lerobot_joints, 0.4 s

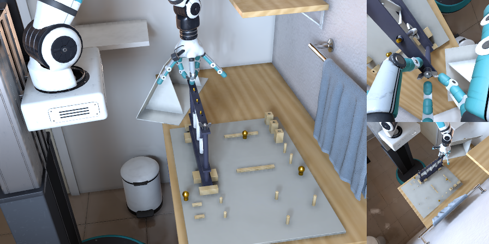R joints -30 28 118 0 34 -55, 462 229 994, 0 0 -100, 10 100 0, 41, tips 0 -28 147, 112 -37 129, 16 23 146, -17 23 146, -112 -37 130. Torso joints 801. Camera 199 -989 1635, 15 82 -55, 97 -22 -6
{"j1.pos": -29.5, "j2.pos": 28.4, "j3.pos": 117.6, "j4.pos": -0.1, "j5.pos": 34.0, "j6.pos": -54.8, "grip.pos": 26, "thumb_x.pos": 0.0, "thumb_y.pos": -28.3, "thumb_z.pos": 146.9, "index_x.pos": 112.3, "index_y.pos": -36.8, "index_z.pos": 129.2, "middle_x.pos": 16.5, "middle_y.pos": 22.7, "middle_z.pos": 146.2, "ring_x.pos": -16.9, "ring_y.pos": 22.9, "ring_z.pos": 146.4, "little_x.pos": -112.4, "little_y.pos": -36.7, "little_z.pos": 129.5, "t1.pos": 800.6}

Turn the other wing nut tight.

{"j1.pos": -29.5, "j2.pos": 28.5, "j3.pos": 117.5, "j4.pos": 0.1, "j5.pos": 33.9, "j6.pos": -103.0, "grip.pos": 26, "thumb_x.pos": 0.0, "thumb_y.pos": -28.2, "thumb_z.pos": 147.0, "index_x.pos": 112.5, "index_y.pos": -36.9, "index_z.pos": 129.1, "middle_x.pos": 16.8, "middle_y.pos": 22.8, "middle_z.pos": 145.6, "ring_x.pos": -17.1, "ring_y.pos": 22.9, "ring_z.pos": 146.3, "little_x.pos": -112.3, "little_y.pos": -36.7, "little_z.pos": 129.6, "t1.pos": 800.6}
